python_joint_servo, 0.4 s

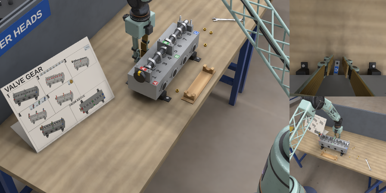R joints 13 48 91 0 41 -5, 864 -195 35, 0 0 -100, -13 -99 0, 37. Torso joints 120. Camera 59 1106 1438, 35 -58 -74, -86 -51 0
arm.servo_j([0.228, 0.839, 1.586, -0.006, 0.717, -0.090])
arm.gripper.move(0.037)
torso.move(0.120)

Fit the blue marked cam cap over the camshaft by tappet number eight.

arm.servo_j([0.228, 0.841, 1.588, -0.005, 0.713, -0.091])
arm.gripper.move(0.000)
